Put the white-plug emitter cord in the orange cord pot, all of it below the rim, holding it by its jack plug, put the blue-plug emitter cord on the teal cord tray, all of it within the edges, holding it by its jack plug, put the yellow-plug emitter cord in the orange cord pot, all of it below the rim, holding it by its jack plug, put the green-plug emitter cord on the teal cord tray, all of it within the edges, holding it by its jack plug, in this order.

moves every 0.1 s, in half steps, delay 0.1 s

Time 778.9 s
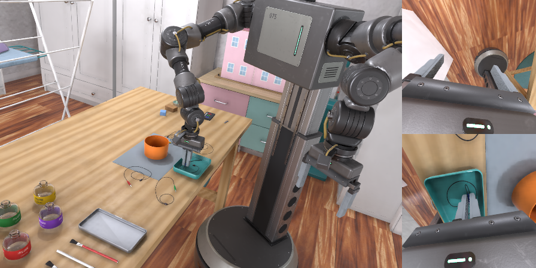C527 R509669509500600500406501535005e484562551 L589613401500600500444500583110e634500404

R500500500
hold
R500496500
R500488500
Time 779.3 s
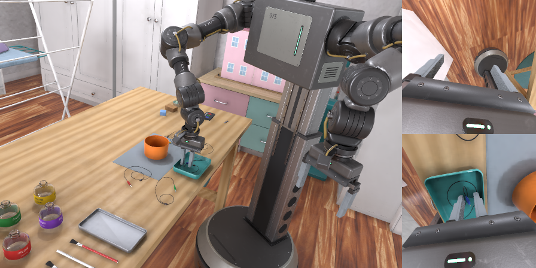C527 R509669509500600500406501535022e484563551 L589612401500600500444500583110e634500404

R500470502
R498448502500502500500
R495430511500510500500e477448507
R487424524502524500500
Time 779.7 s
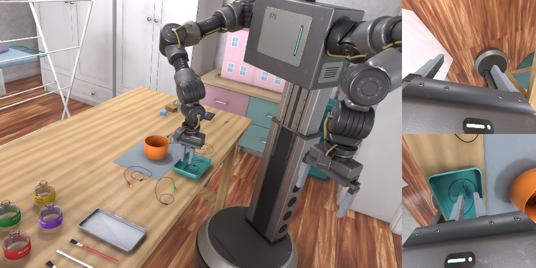C527 R509664509500600499407501535022e482559551 L589613401500600500444500583110e634500404

R475436552502544500500
R462456578502568500500
R451476602500588500500
R445492613500600500500
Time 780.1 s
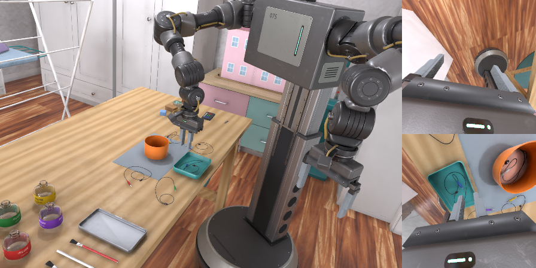C527 R505651518500600500420500560022e474551560 L589613400500600500444500583110e634500404

R443500617502604500500e459504627
R449502610502602500500e468498621
R455500597500588500500
R464500576500570500500
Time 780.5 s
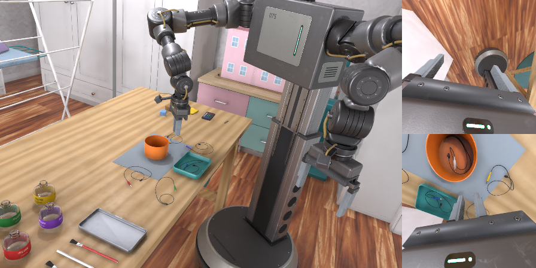C527 R494650540500600500477500597022e466551585 L589612401500600500444500583110e634500404

R475500552500548500500
R486500528502526500500
R496500513502510500500
hold
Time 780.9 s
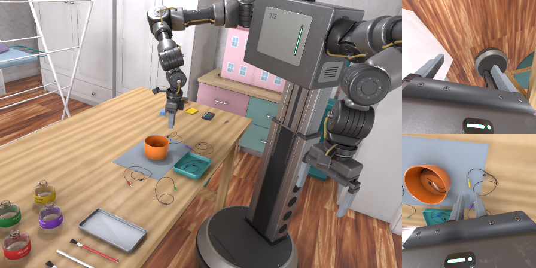C527 R489650551500600500513500599022e465551599 L589612401500600500444500583110e634500404

hold
R500500500500500500500
hold
R500502500500500500493
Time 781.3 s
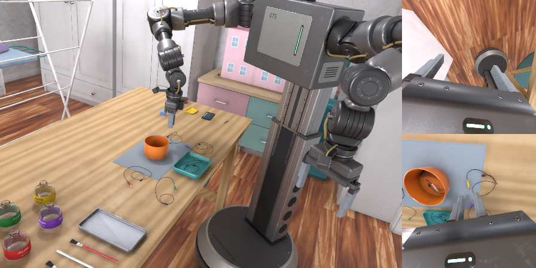C527 R488650552500600500514500599022e465551599 L589613401500600500444500583110e634500404

R500508500
R498520500
R496542501
R494564501498502500500
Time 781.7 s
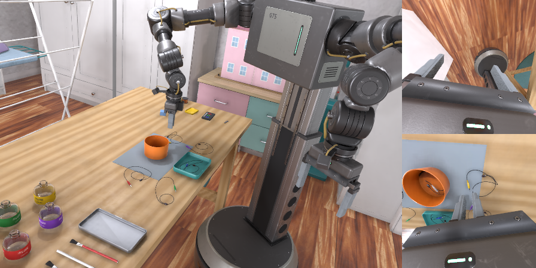C527 R488652552500600500515499599015e465552599 L589612401500600500444500583110e634500404

R494574501
R496572501
R498556500
R500542500
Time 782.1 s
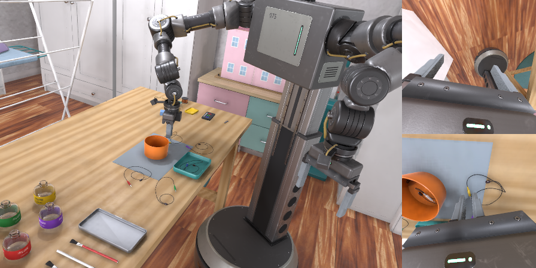C527 R487665552500600500516500599015e467561599 L589612401500600500444500583110e634500404

R500524500
R500514500
hold
hold
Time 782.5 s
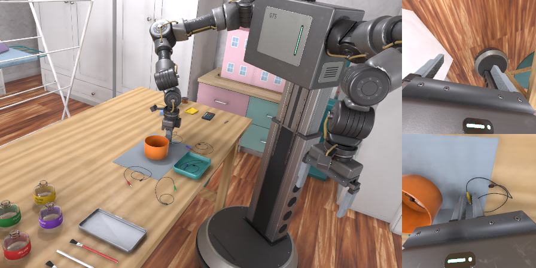C527 R487671552500600500515500599015e469565598 L589613401500600500444500583110e634500404

hold
hold
R500500500500500500485
hold
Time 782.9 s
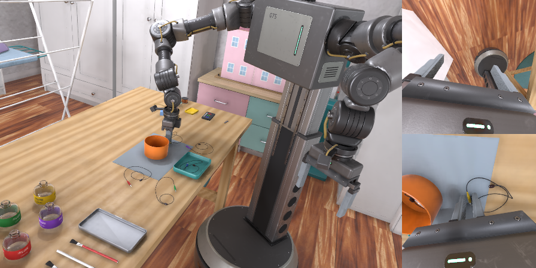C527 R487671552500600500515500599015e469565598 L589613401500600500444500583110e634500404

hold
hold
R500498500
R500492500
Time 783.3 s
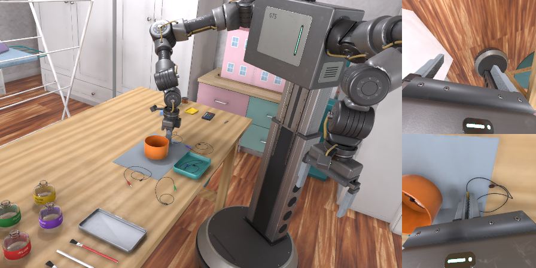C527 R487671552500600500515500599005e469565598 L589612401500600500444500583110e634500404

R500474500e492478499
R500448500
R502416502
R503386504
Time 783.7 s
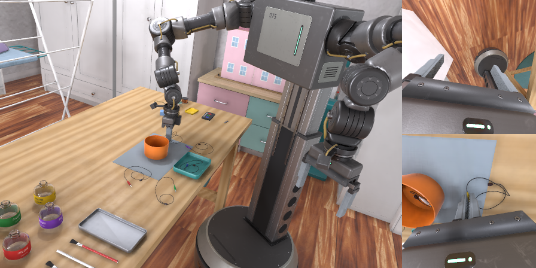C527 R487666552500600499515501599005e467561598 L589612401500600500444500583110e634500404

R505366505
R507356507e481398507
R510352511502502500500e483386508
R510352513502504500500e490370503 Le498500500
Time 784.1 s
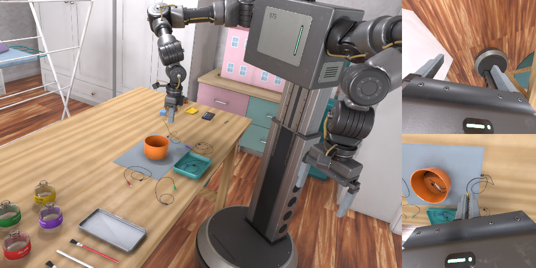C527 R488642553500600499515501599005e463546602 L589612401500600500444500583110e634500404

R512352512502508500500e500358502
R512352512502512500500e509354509
R512352512502518498500e523358517
R512350511502522498500e534354526
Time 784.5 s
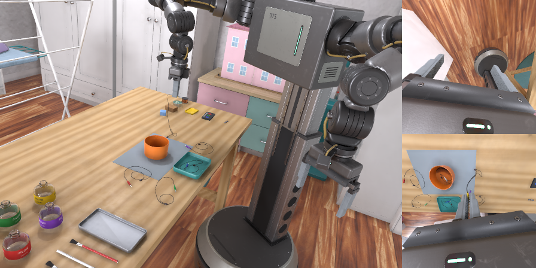C527 R490613555499600499520501598005e463519603 L589613401500600500444500583110e634500404

R511352507502524498500e541366533
R508352501502526498500e547382534
R505356489502526498500e554386529
R499360478502528500500e561390516
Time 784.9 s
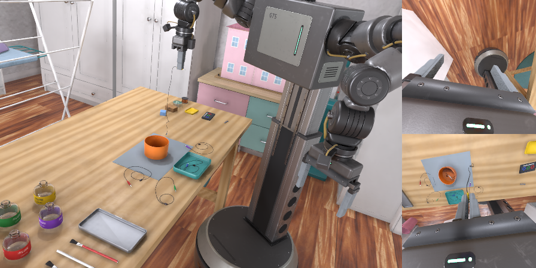C527 R492584556499600499535501594005e470493609 L589612401500600500444500583110e634500404

R493378463502528500500e552412497
R487404447500528500500e537440477
R479434434500526498500e530452455
R474460427500526498500e528460440
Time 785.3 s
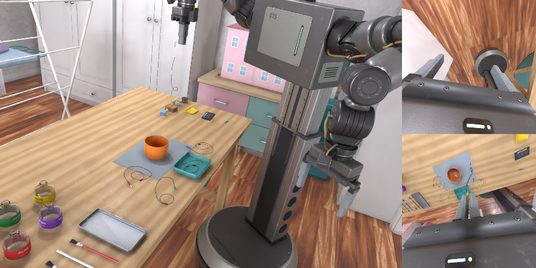C527 R491560550499600500552500585005e480476610 L589612401500600500444500583110e634500404

R469480423500528500500e521474431
R471492423500526502500e510492428
R471498425498526502500e504502429
R472500429498524500500
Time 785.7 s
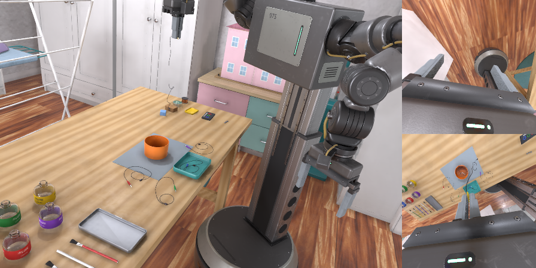C527 R485554535500600501567500574005e484470597 L589613401500600500444500583110e634500404

R475502439498522500500
R479502450500518500500
R485500462500514500500
R488498473500510500500
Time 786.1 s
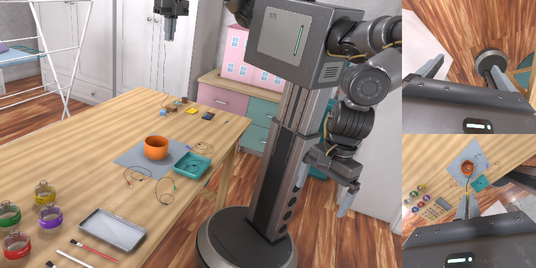C527 R480554523500600500577500563005e485472584 L589613401500600500444500583110e634500404

R494500483498506502500
R497500490
hold
hold
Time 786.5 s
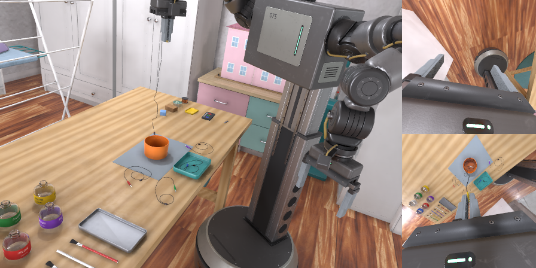C527 R479554519499600500580501559005e485472580 L589613401500600500444500583110e634500404

hold
hold
hold
hold
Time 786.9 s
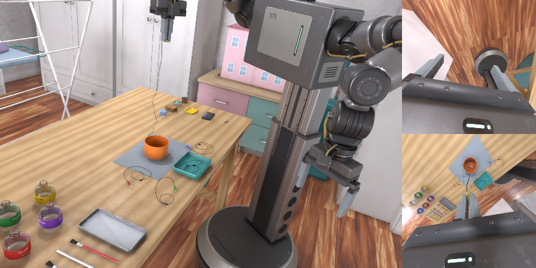C527 R479554518499600500580501560005e486472580 L589612401500600500444500583110e634500404

hold
hold
hold
hold
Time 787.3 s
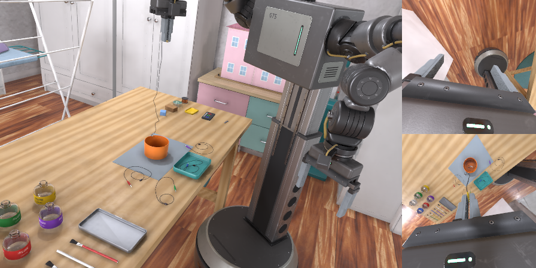C527 R479554518499600500580501560005e486472580 L589612401500600500444500583110e634500404

hold
hold
hold
hold
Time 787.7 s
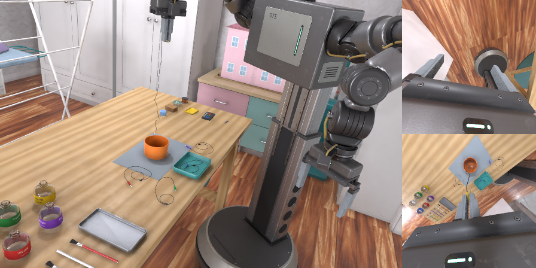C527 R479554518499600500580501560005e486472580 L589612401500600500444500583110e634500404

hold
hold
hold
hold
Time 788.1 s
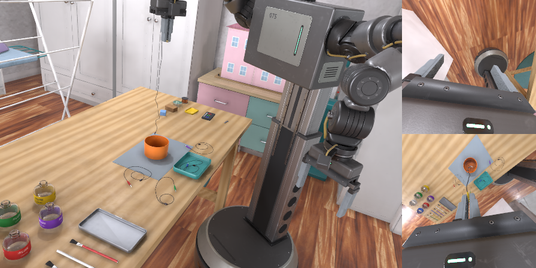C527 R479554518499600500580501560005e486472580 L589612401500600500444500583110e634500404

hold
hold
hold
hold
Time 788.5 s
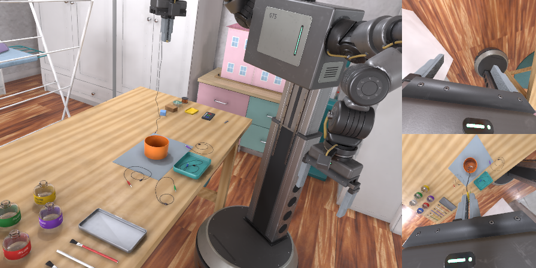C527 R479554518499600500580501560005e486472580 L589612401500600500444500583110e634500404

hold
hold
hold
hold
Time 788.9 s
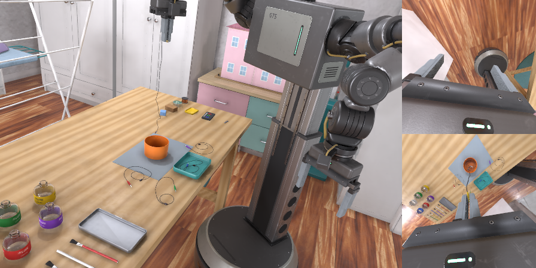C527 R479554518499600500580501560005e486472580 L589612401500600500444500583110e634500404

hold
hold
hold
hold
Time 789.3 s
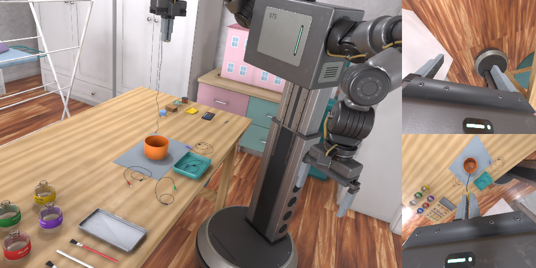C527 R479554518499600500580501560005e486472580 L589612401500600500444500583110e634500404

hold
hold
hold
hold
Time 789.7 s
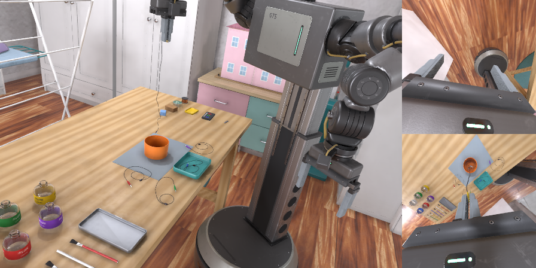C527 R479554518499600500580501560005e486472580 L589612401500600500444500583110e634500404

hold
hold
hold
hold
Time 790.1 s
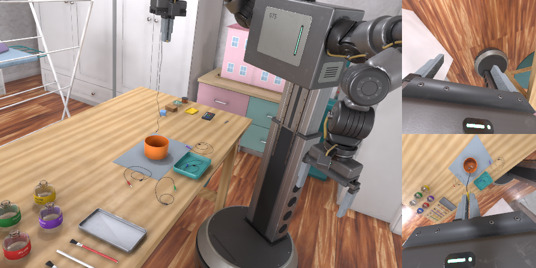C527 R479554518499600500580501560005e486472580 L589612401500600500444500583110e634500404

hold
hold
hold
hold
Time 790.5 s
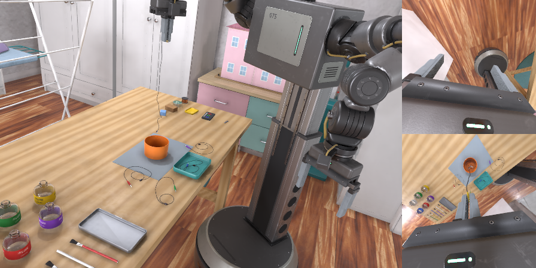C527 R479554518499600500580501560005e486472580 L589612401500600500444500583110e634500404

hold
hold
hold
R502500502
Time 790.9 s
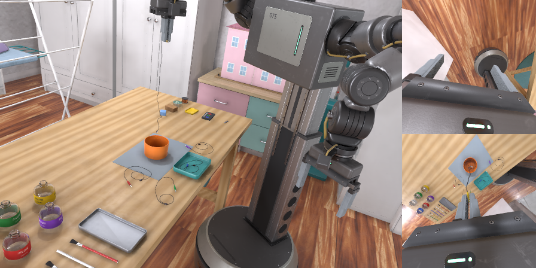C527 R479554518499600500580501560005e486472580 L589612401500600500444500583110e634500404

R506502501500502500500
R508506501500504500500
R510518501500506500500
R510530501500510498500
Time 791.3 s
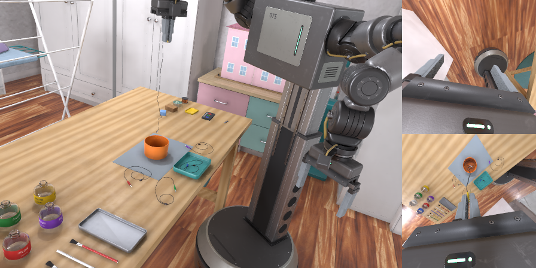C527 R480555519499600500581501559005e485473580 L589612401500600500444500583110e634500404

R508546499500516498500
R506558499500520500500
R504570497500524500500e478538485
R506578497500526500500e477542483
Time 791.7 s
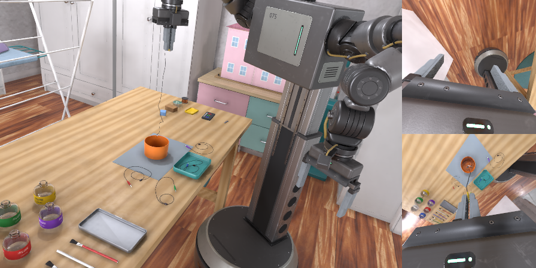C527 R481563518500600500586500551005e482478579 L589612401500600500444500583110e634500404

R506580497500528500500
R506580497500526500500
R503578495498526500500
R499580496498526500500
